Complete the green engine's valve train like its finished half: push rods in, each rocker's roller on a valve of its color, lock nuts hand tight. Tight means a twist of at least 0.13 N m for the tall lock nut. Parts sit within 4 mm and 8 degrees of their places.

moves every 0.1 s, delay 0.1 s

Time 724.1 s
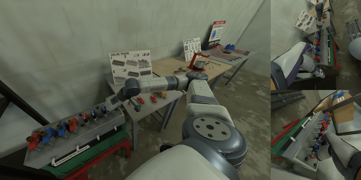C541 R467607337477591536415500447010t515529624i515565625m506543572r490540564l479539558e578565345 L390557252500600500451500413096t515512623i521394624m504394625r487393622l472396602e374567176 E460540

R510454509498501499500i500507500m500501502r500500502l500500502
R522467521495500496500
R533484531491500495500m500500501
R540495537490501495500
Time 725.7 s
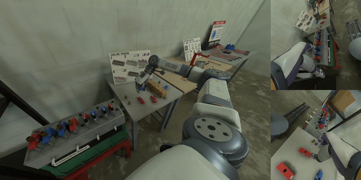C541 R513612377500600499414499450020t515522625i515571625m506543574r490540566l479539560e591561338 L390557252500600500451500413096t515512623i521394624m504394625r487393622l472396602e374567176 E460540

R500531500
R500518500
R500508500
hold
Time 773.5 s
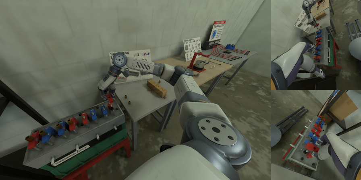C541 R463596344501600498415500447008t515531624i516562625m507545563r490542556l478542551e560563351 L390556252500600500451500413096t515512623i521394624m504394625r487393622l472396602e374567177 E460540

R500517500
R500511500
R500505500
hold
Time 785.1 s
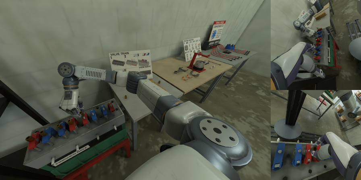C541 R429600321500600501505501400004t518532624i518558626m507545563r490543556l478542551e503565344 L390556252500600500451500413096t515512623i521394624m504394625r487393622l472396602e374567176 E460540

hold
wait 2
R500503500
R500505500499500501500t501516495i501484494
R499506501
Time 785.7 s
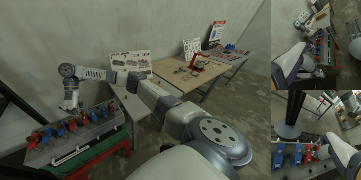C541 R429602321499600500505500400004t518532624i517558626m507545563r490543556l478542551e503566344 L390556252500600500451500413096t515512623i521394624m504394625r487393622l472396602e374567176 E460540

R499505501
R500505500
R500504499
hold
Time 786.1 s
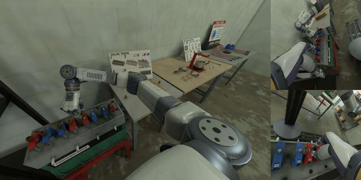C541 R429603321499600500505500400004t517532624i516558625m507545563r490543556l478542551e503568344 L390556252500600500451500413096t515512623i521394624m504394625r487393622l472396602e374567176 E460540

R500501500
hold
Rt500516494
hold
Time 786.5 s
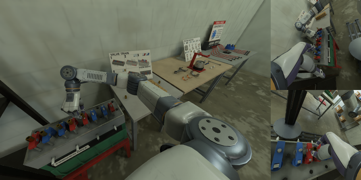C541 R429604321499600500505500400004t517532624i516558625m507545563r490543556l478542551e503568343 L390556252500600500451500413096t515512623i521394624m504394625r487393622l472396602e374567176 E460540

hold
R500504500
R500506500500502499500
R500505500500511498500
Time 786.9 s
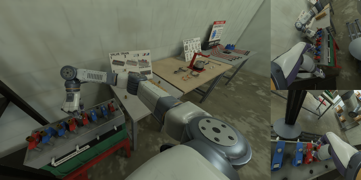C541 R429605321499600500504500400004t517532624i516558626m507545563r490543556l478542551e504568343 L390556252500600500451500413096t515512623i521394624m504394625r487393622l472396602e374567176 E460540

R499502500500523499500
R499501501500537500500e533503514
R500501501500547500500
R500501502500552500500
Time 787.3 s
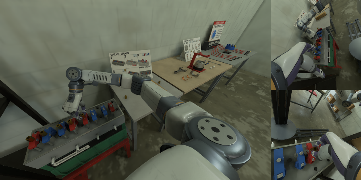C541 R429605322501600500457501410004t516532624i516558625m507545563r490543556l478542551e515569348 L390556252500600500451500413096t515512623i521394624m504394625r487393622l472396602e374567177 E460540

R500501502500553501500
R500501502500550501500
R501501501500547501500
R501501501500546500500
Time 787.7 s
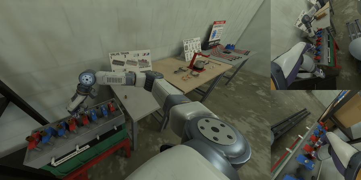C541 R429605322501600500411501454004t516532624i516558625m507545563r490543556l478542551e529568352 L390556252500600500451500413096t515512623i521394624m504394625r487393622l472396602e374567177 E460540

R501501501500546500500
R501501501500548500500t501516495
R501501501500550500500
R501501500500552500500
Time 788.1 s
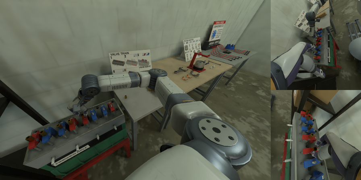C541 R429605322500600500402500521004t515532623i516558626m507545563r490543556l478542551e527566352 L390556252500600500451500413096t515512623i521394624m504394625r487393622l472396602e374567177 E460540

R502501500500553500500
R502501500500553499500
R501502499500553499500e452495484
R501502498500552499500e455476485
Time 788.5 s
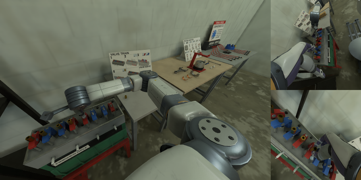C541 R430605322499600499445500583004t515532624i516558626m507545563r490543556l478542551e511567347 L390556252500600500451500413096t515512623i521394624m504394625r487393622l472396602e374567177 E460540

R502501498500552498500e456461483
R502501498500553498500e458458479 Le500501501
R501502498500553498500e463462477
R501501498500549499500e469466477
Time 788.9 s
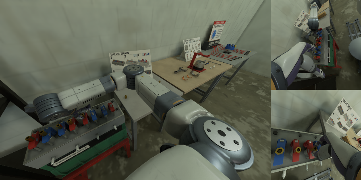C541 R430605322499600500518500598004t515532624i516558626m507545563r490543556l478542551e494551339 L390556252500600500451500413096t515512623i521394624m504394625r487393622l472396602e374567177 E460540

R501501498500538499500e478475481
R500501498499525499500t501509498i502491497e485483486
R500501499499511500500t500501500i500499500e494488493
R500501499499497500500t500498500i500502500e500485497
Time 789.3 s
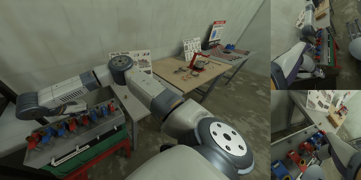C541 R430605322500600501562499578005t515532624i516559626m507545563r490543556l478542551e488542333 L390556252500600500451500413096t515512623i521394624m504394625r487393622l472396602e374567177 E460540

R500501499499484500500t500496500i499504500e505478499
R500500499499471500500e511474502
R500499500500459500500t500498500i499502500
R500499500500452500500t500501500i499504500m500500502r500499501l500499501
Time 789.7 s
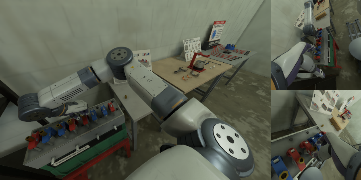C541 R430606322500600500528500596011t515528624i515563626m507545563r490543556l478542551e492533335 L390556252500600500451500413096t515512623i521394624m504394625r487393622l472396602e374567177 E460540

R500499500499450500500
R500500500499449500500
R499500500500449501500m500499503r500499502l500500502
R499499500500449501500t500499500m500499505l500500503e543500520
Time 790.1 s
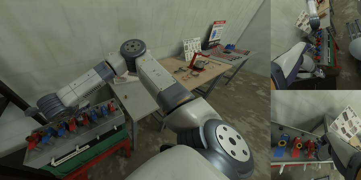C541 R430606321501600500464501593011t515529624i515566626m507544565r490542557l478541552e507532343 L390556252500600500451500413096t515512623i521394624m504394625r487393622l472396602e374567177 E460540

R500499500500450501500m499500504r500499506l501499503
R500499501499450501500m499501504r500499505l501498504e542503514
R500500501499452500500m500501503r500500504
R499499501499456501500m500500502r500500502l501499502
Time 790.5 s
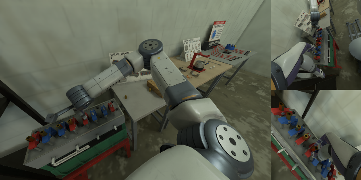C541 R430605321501600500411501545012t515528624i515567626m506544570r490541563l478539557e523532349 L390556252500600500451500413096t515512623i521394624m504394625r487393622l472396602e374567177 E460540

R499500501499460501500m500500502r500500502l501500502
R499500501499465501500m500500502
R499499501499467501500r500500502
R499499501500467500500m500500502l500500501e504525506
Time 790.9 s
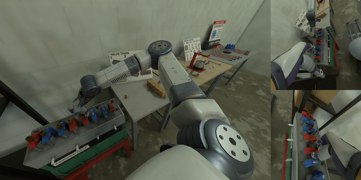C541 R430605321500600500401500489012t515528624i515567626m506544573r490541565l479539559e529536351 L390556252500600500451500413096t515512623i521394624m504394625r487393622l472396602e374567177 E460540

R499500501500467500500e499539506
R499501501500464500500e493549504
R500501501500458500500
R500500500500452500500
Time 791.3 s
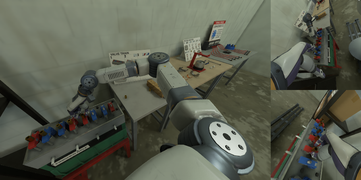C541 R430604321500600500418500442012t515528624i515567626m506544574r490541566l479539560e526553352 L390555252500600500451500413096t515512623i521394624m504394625r487393622l472396602e374567177 E460540

R499500500500449500500
R499500499500448500500
R499500499500448500500
R499500500500451500500t500503501i501493500e454499480
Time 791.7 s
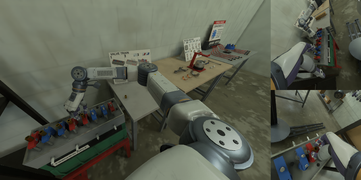C541 R430604321499600500479500402012t515528624i515567626m506544574r490541566l479539560e509559347 L390555252500600500451500413096t515512623i521394624m504394625r487393622l472396602e374567177 E460540

R500501500501459499500
R500501500501470499500t500504500i501493499
R500501500501482499500i501493500
R500500501501491500500t500501500i500495500
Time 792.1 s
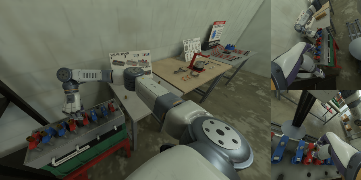C541 R430606321500600498532499405007t515530625i516560626m506544574r490541566l479539560e497559341 L390557252500600500451500413096t515512623i521394624m504394625r487393622l472396602e374567177 E460540

R500500501t501508498i501493498m500500499r500500499l500501499
R500500501501499500500t501514496i502487494m500500497r500500497l500500498
Rt501519494i503483492l501500497
Rm500500497r500500497l501500497
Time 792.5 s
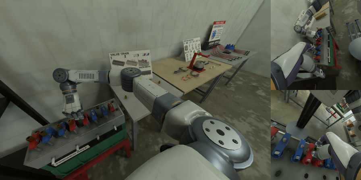C541 R429606321500600499537500407004t515532624i516559626m506544572r490541564l479539558e497559341 L390557252500600500451500413096t515512623i521394624m504394625r487393622l472396602e374567177 E460540

R500500500500503500500i503482493m500500497r500500497
R500499500500512500500m500500497r500500497l501500497e508498506
R500500500500524500500m500500497r500500497
R500500501501538500500
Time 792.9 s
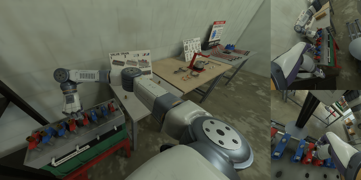C541 R430605321500600500525500403004t514533624i516559625m507544569r490540561l479539555e501559343 L390556252500600500451500413096t515512623i521394624m504394625r487393622l472396602e374567177 E460540

R500500501500547500500t502517494m500500497r500501497l500501498e543499520
R500500501500551500500
R500500501500552500500t503517494m500500497r499501498
R500500501500551501500t503517495m500500497r499501498l500501499
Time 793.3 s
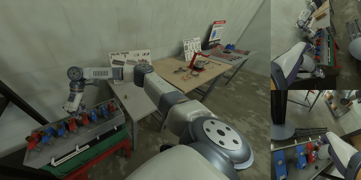C541 R429605322501600501450501414004t514533624i516559625m507544566r490541558l479540552e519557351 L390556252500600500451500413096t515512623i521394624m504394625r487393622l472396602e374567177 E460540

R500499500500548501500e535480508
R501499500500544501500e524469504
R501500500500540501500m500501499r500501499l500501499
R501500500500538501500
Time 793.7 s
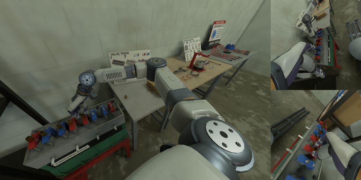C541 R429605322501600500410501456004t514533624i516559625m507544563r490542556l479541551e529548353 L390556252500600500451500413096t515512623i521394624m504394625r487393622l472396602e374567177 E460540

R500500500500536501500e501473497
R500500500500536500500
R501500499500537500500
R501500499501540500500
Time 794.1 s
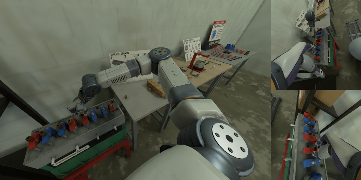C541 R429606322500600499400500508004t513533624i516559625m507545563r490543556l478542551e528540352 L390556252500600500451500413096t515512623i521394624m504394625r487393622l472396602e374567177 E460540

R500500500501544500500t505517494r500501500e474492493
R500500499501548499500
R500500499501551499500
R500500499500552499500e454497483
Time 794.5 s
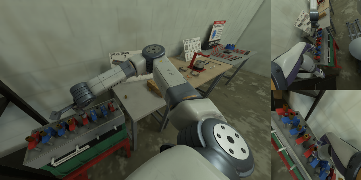C541 R430605322500600499426500567004t514533624i516559626m507545563r490543556l478542551e515538348 L390556252500600500451500413096t515512623i521394624m504394625r487393622l472396602e374567177 E460540

R500500499500552499500
R500500499501552499500
R500500499501552499500e458507478
R499500499501552499500e462496475
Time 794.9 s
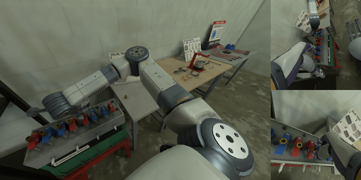C541 R430606322499600499502501600004t514533624i516559626m507545563r490543556l478542551e498539340 L390556252500600500451500413096t515512623i521394624m504394625r487393622l472396602e374567177 E460540

R499500499500550498500e466485472
R499500499500542499500e473482474
R499499499500531499500t503512496i502486495e482489482
R499499499500517499500t501504499i501495499
